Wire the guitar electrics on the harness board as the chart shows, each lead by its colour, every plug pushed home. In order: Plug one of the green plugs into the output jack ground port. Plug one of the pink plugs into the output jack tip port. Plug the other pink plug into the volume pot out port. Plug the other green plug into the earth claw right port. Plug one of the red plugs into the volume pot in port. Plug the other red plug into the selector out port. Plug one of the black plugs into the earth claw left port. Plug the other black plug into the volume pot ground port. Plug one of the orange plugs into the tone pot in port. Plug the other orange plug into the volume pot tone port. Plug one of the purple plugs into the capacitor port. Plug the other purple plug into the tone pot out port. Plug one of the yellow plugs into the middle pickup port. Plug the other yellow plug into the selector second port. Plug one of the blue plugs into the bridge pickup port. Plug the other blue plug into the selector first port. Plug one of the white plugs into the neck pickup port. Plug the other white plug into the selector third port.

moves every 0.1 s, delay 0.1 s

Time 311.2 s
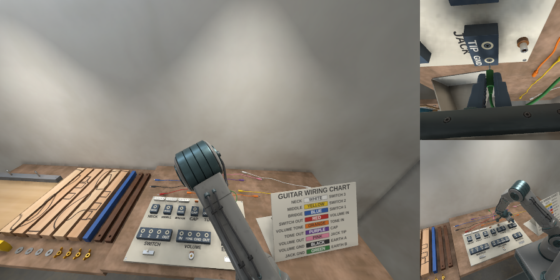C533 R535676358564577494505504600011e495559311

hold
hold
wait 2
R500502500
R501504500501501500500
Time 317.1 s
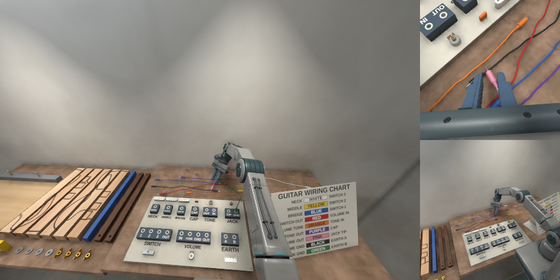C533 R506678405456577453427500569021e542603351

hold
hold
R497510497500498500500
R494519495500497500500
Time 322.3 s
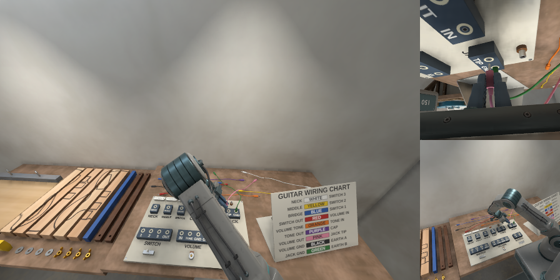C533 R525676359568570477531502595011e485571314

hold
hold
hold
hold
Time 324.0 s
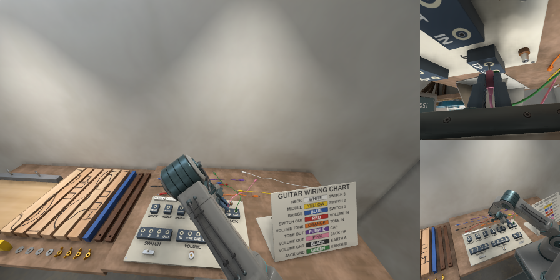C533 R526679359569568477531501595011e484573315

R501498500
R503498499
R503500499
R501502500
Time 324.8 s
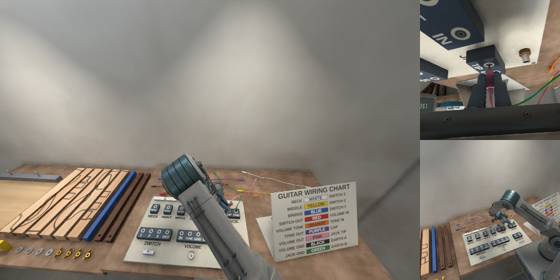C533 R526680359569569477531501595011e484573315

hold
hold
hold
R500505500
R500509500
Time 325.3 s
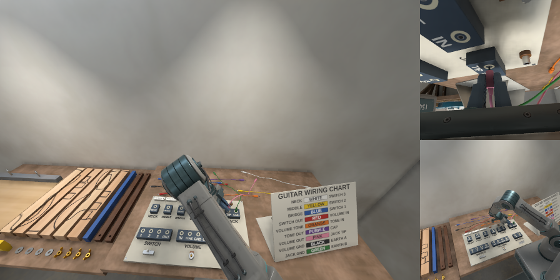C533 R526680359569569477531501595011e484574315

R502512500
R503514499
R503512499
hold
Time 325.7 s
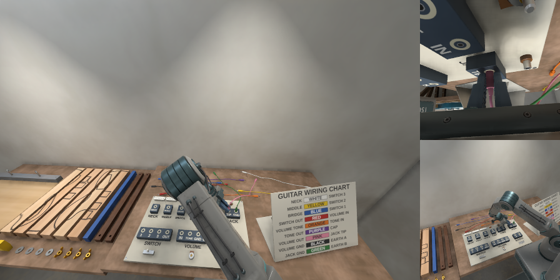C533 R527682359569569477531501595011e483576317

hold
hold
R501505500500500501500
R500501501500500500510
R499500501
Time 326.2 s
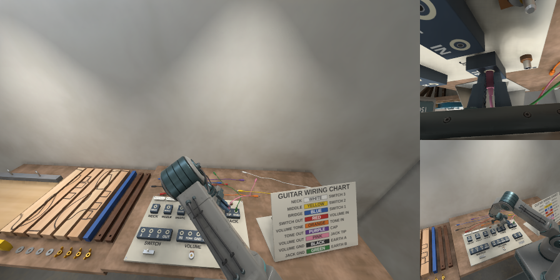C533 R527682359569568477531501595011e483576316

R498496501
R489486504
R479475508501500500500
R473463512504502500500
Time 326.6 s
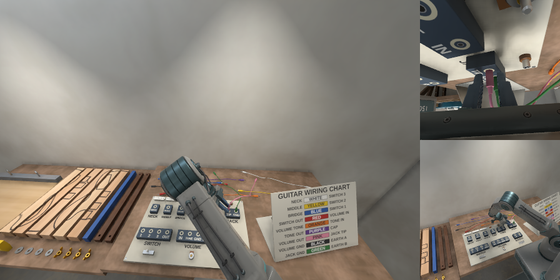C533 R525681359569568477531501595021e483575315

R475456513508504500500
R485451514513507500500e509474482
R494449514516508500500e512471481
R504448513517510501500e514470480
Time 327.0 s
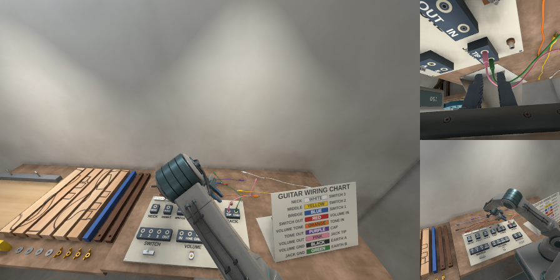C533 R516664364568571481536491593021e484567309

R510448512517510501500e515472480
R514449512517510501500
R516449512517510502500
R516450512517510502500
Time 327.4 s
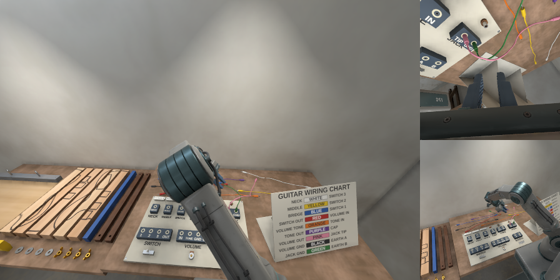C533 R519643370565575489548471583021e490555301

R517450513516511503500
R519453516516511503500
R524457519516511503500
R531465524516511503500
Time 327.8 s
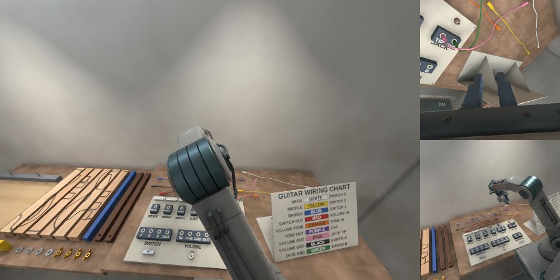C533 R525623375560580497561456566021e498547295

R537474528516511504500
R541485531515511505500
R542493532515511505500
R543498533515511505500
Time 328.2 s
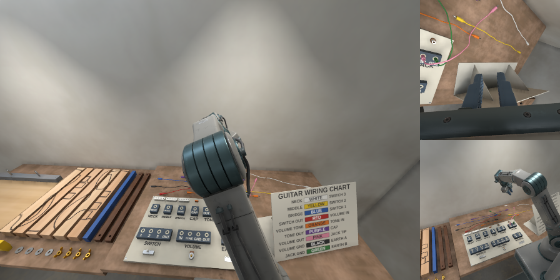C533 R539612386556583506573448545021e504544297

R543500533515512505500
R543503533515512506500
R542509532515511507500
R538520529515511507500e507515526
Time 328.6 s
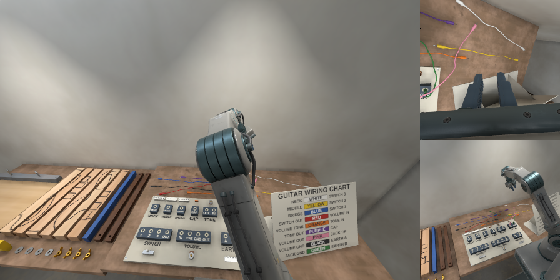C533 R556612399551585514582447521021e510547306

R533530525514512507500e497522527
R524541519514512508500e488526526
R517548514514512508500e485527523
R512551509514512508500e484527520
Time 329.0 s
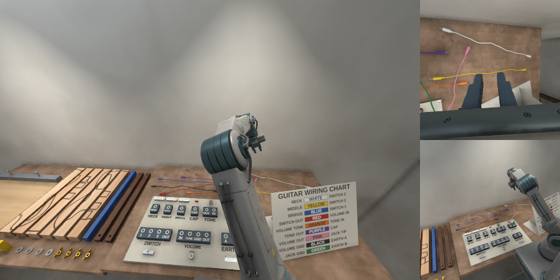C533 R570623409545587523589455497021e510555317

R508552506513512509500e488526518
R507553506513511509500e495522517
R508553505512512510500e504517517
R508554505512512510500
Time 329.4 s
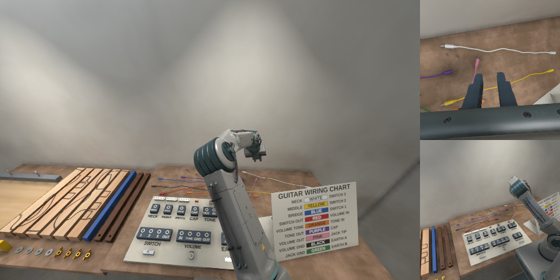C533 R574644413539587531591469474021e506566324

R509554506512512511500
R508554505511512511500
R508552505510511511500
R507548504508509509500
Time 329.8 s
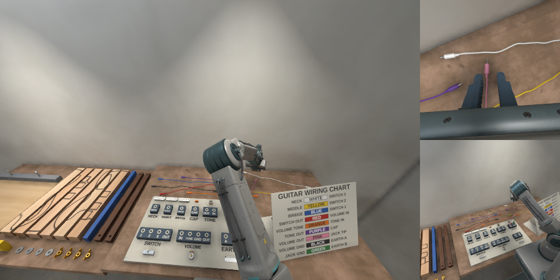C533 R577665415532586539589488455021e512571332

R506540504506506506500
R503523503503503503500
hold
hold
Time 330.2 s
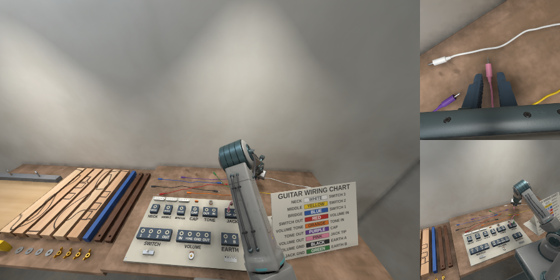C533 R579681417528586543584500446021e523575337

hold
hold
R502508504
R504515508500499500500
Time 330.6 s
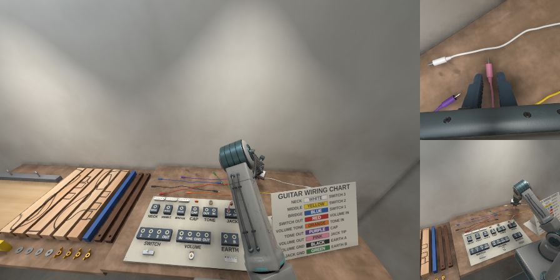C533 R579681417528586544584500446021e523575337

R506521511
R506520510500499501500
R503520506
R502517503
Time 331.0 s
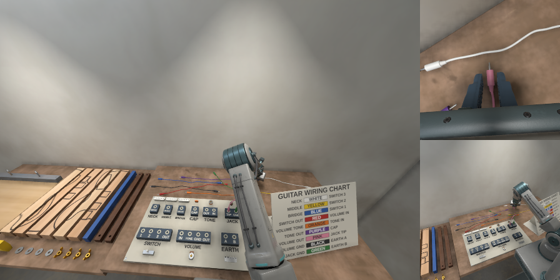C533 R581689421527586544585500447021e527580341

R500511502
R500505500
R500502500
hold
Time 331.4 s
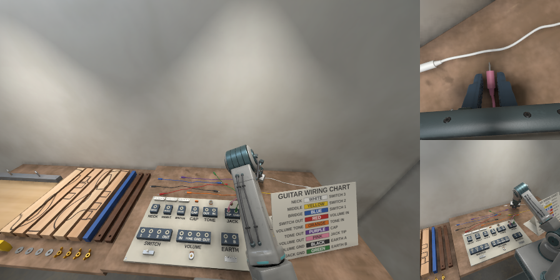C533 R581693422527586544585501447021e529583343

hold
R500501500500500500479
hold
hold
hold
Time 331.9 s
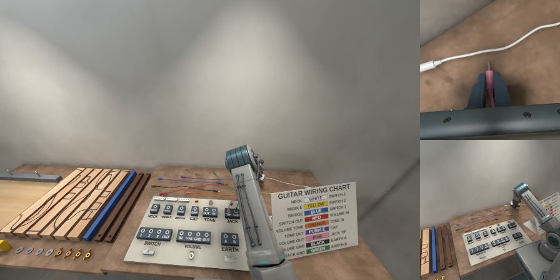C533 R581693422527586544585501447010e529583343

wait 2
R496486495498497497500
R492471490495495494500
R485461483493492490500
R480464477490490488500
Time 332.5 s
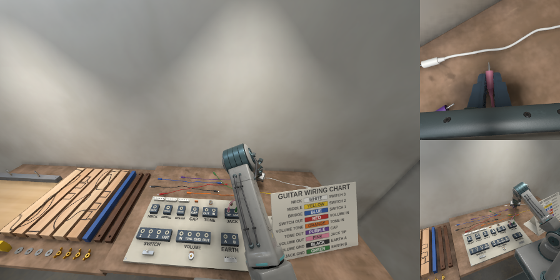C533 R580688420528586543587496450010e524581341

R477469473489489487500
R475473470488489487500
R473477468488489487500
R472479468487489488500
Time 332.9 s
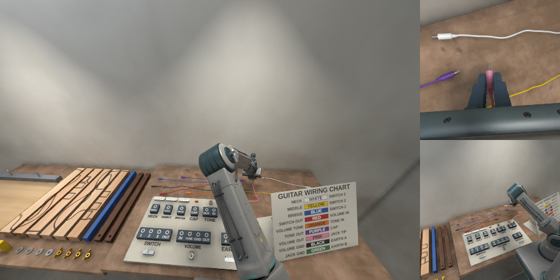C533 R571675409537586536591475466010e505576332

R471480468487489488500
R471480467486489488500e453506467
R471480467486489489500e455508466
R471481468485489489500e461507466
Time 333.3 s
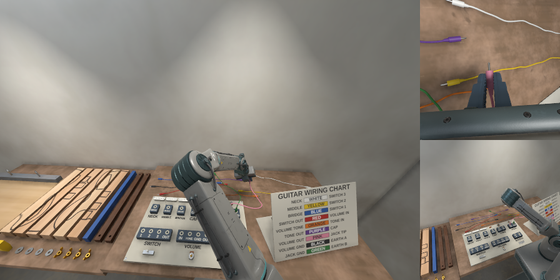C533 R560667396546584527589456486010e487575319

R471482468485490490500e466505465
R469484468485490490500e470505465
R467487469485490491500
R466490470484490491500
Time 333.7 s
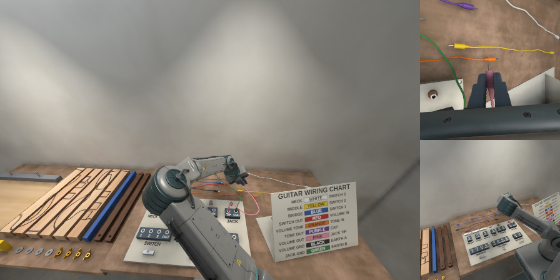C533 R548660383555582518582443509010e473577305

R465493471484490491500
R463496472483490492500
R462499473483490493500
R463501474483491493500
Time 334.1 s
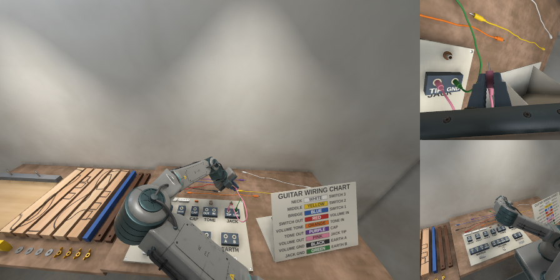C533 R534657371562578509571438533010e464579292

R462502474483491493500
R461503474482491494500
R461503474482492495500
R462502475482492495500
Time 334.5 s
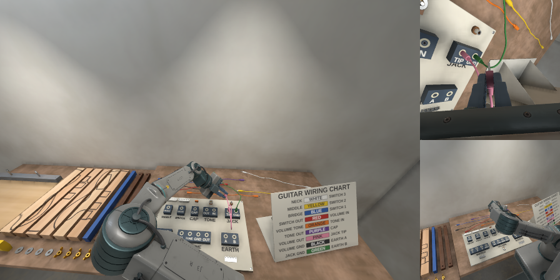C533 R519657361569572500560443556010e459582282

R462502475481492495500
R461503475481492496500
R462503475481493496500
R462504475481493497500
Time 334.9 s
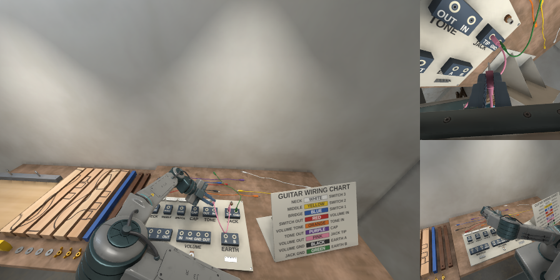C533 R504658350575566491548456576010e457583276

R463507475481494497500
R465512475480494497500
R472521476480494498500
R482529479480494499500
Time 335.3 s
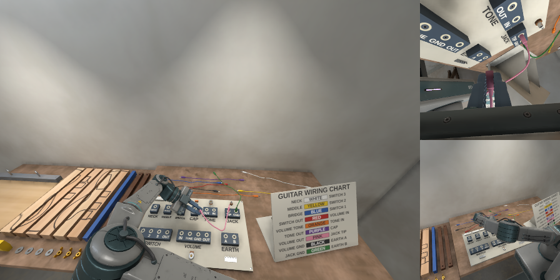C533 R489660340579559482539476589010e455586274

R504533481483496499500
R523532482486497499500
R535523483491498500500
R536514486
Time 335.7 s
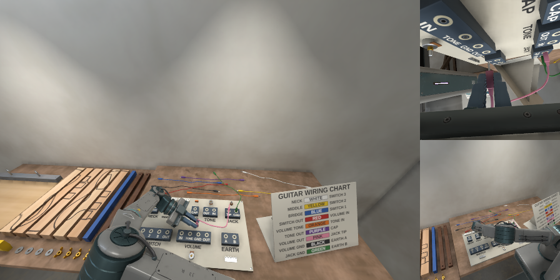C533 R488672332582551474532497595010e453592277

R524506491
hold
hold
hold
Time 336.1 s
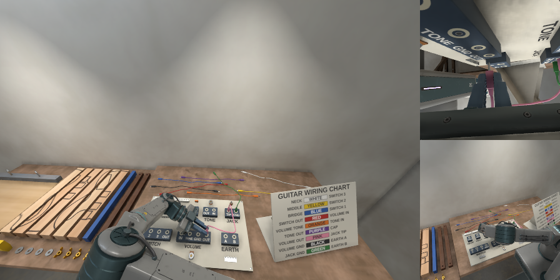C533 R498676328582551473531501595010e453592276

hold
hold
R500502501
R500504502
R500506502
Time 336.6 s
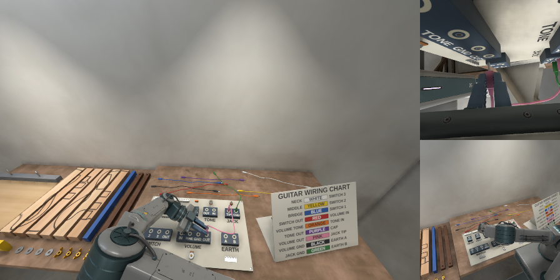C533 R498677328582551473531501595010e453592276

R500506501
R500507500
R500508500
R500510500
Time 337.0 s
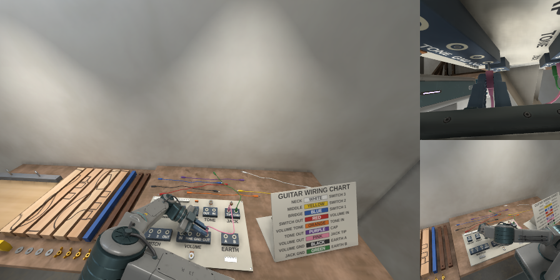C533 R498679329582550473531501595010e453594277

R501512500500500500500
R502512500
R504513499
R504512499
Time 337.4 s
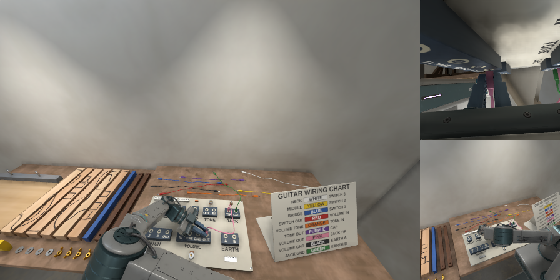C533 R497682329582549472531501595010e452596279

hold
hold
R502504500500500501500
R501500500500500500511
R501499500
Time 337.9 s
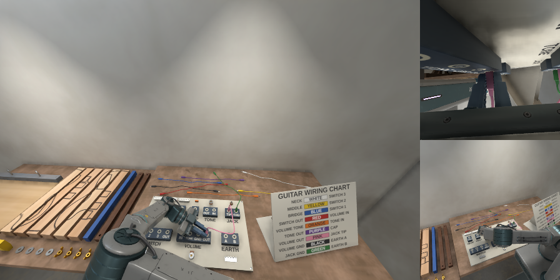C533 R498682329583548472531501595010e452598279

hold
R500499500
R497498501
R485491506
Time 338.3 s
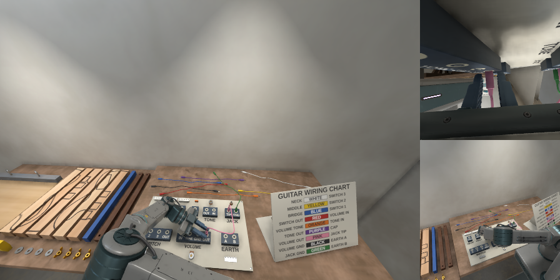C533 R498682329583548472531501595021e452597278

R473481511501500500500
R466470516504500502500
R467462518507500504500
R476454520511499507500
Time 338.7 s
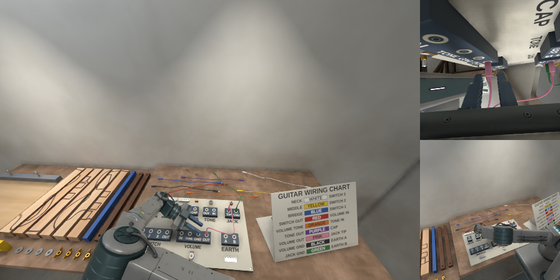C533 R489676332583550473531499595021e453595278

R487450522514499508500
R498447522515500509500
R504447521514501510500
R506447521514501510500
